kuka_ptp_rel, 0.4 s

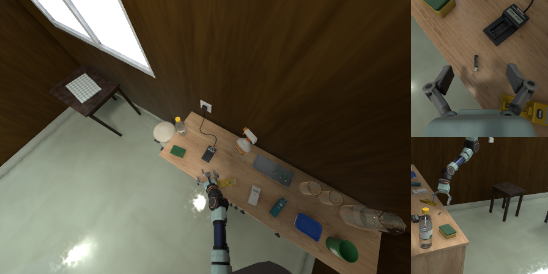R joints 18 -18 85 34 -30 133, 340 -43 865, 69 6 -72, 9 -100 0, 96. Torso joints 490. Base. Camera 254 -15 1746, 35 -10 -93, -28 -96 0

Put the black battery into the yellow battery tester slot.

PTP_REL {A1 -3.40, A2 2.20, A3 -5.71, A4 -1.38, A5 5.02, A6 2.99}
GRIP(56.9)
